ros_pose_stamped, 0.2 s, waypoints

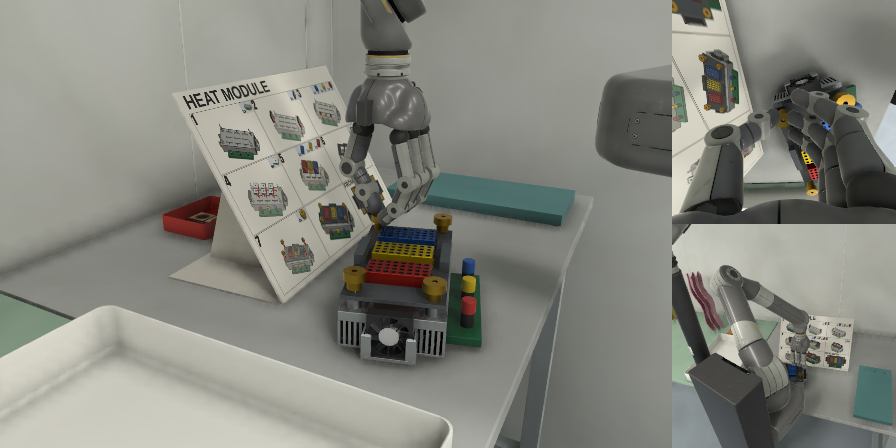R 450 126 105, 0 -1 -100, -97 -22 0, 8, tips 0 -18 175, 30 17 178, 0 14 177, -30 18 178. Base. Camera -69 699 361, 69 -63 -35, -68 -74 0
pose: {position: {x: 0.4502, y: 0.1264, z: 0.1045}, orientation: {x: 0.782, y: -0.623, z: 0.002, w: 0.004}}
gripper: {position: 0.0082}
thumb: {thumb_x: 0.0000, thumb_y: -0.0176, thumb_z: 0.1750}
index: {index_x: 0.0303, index_y: 0.0171, index_z: 0.1779}
middle: {middle_x: 0.0000, middle_y: 0.0140, middle_z: 0.1766}
ring: {ring_x: -0.0303, ring_y: 0.0178, ring_z: 0.1780}
base: {forward: 0.0000, left: 0.0000, turn_left: 0.000}

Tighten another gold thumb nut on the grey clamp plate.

pose: {position: {x: 0.4498, y: 0.1345, z: 0.1071}, orientation: {x: 0.762, y: -0.648, z: -0.001, w: -0.002}}
gripper: {position: 0.0087}
thumb: {thumb_x: 0.0000, thumb_y: -0.0158, thumb_z: 0.1744}
index: {index_x: 0.0303, index_y: 0.0174, index_z: 0.1780}
middle: {middle_x: 0.0000, middle_y: 0.0164, middle_z: 0.1776}
ring: {ring_x: -0.0303, ring_y: 0.0148, ring_z: 0.1771}
base: {forward: -0.0004, left: 0.0000, turn_left: 0.002}
